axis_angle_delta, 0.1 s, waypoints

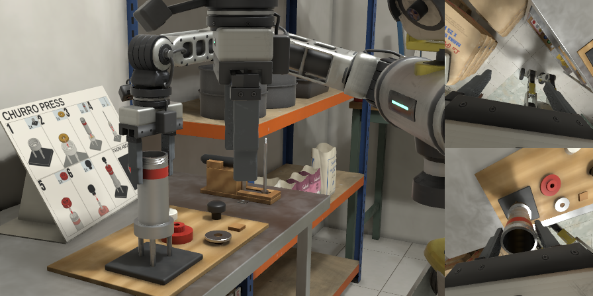R 504 -127 986, 1 1 -100, -66 -75 -1, 65. L 390 334 1134, 0 0 -100, 0 -100 0, 110. Base. Camera 440 917 1275, -6 -97 -23, -100 6 0

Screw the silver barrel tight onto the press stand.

right position: 0.0 0.0 0.0; rotation: -0.07 -0.06 1.00 0.5
left position: 0.0 0.1 0.0
base: 0.0 0.0 0.0
